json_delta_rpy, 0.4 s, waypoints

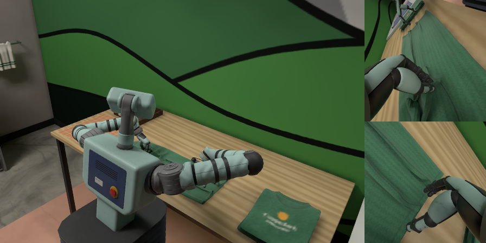R 439 -181 63, -27 0 -96, 96 0 -27, 70, tips 12 -2 104, 18 81 105, 3 80 105. L 436 283 57, 1 -2 -100, -21 98 -2, 0, tips 12 -31 106, 16 -42 105, 6 -43 107. Base. Camera -587 -801 1020, 70 55 -45, 63 -78 3

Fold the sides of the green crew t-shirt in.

{"right": {"position": {"x": -0.1, "y": 0.0, "z": 0.0}, "thumb": {"thumb_x": 0.1, "thumb_y": 1.0, "thumb_z": 0.0}, "index": {"index_x": -0.1, "index_y": 0.0, "index_z": 0.0}, "middle": {"middle_x": 0.1, "middle_y": 0.1, "middle_z": 0.0}}, "left": {"position": {"x": -8.2, "y": 1.6, "z": 24.1}, "rotation": {"roll": -0.1, "pitch": 0.1, "yaw": 0.0}, "thumb": {"thumb_x": 2.6, "thumb_y": -21.9, "thumb_z": -8.3}, "index": {"index_x": 0.3, "index_y": 11.9, "index_z": -5.1}, "middle": {"middle_x": -1.3, "middle_y": 9.7, "middle_z": -4.9}}, "base": {"forward": -0.1, "left": 0.0, "turn_left": 0.0}}
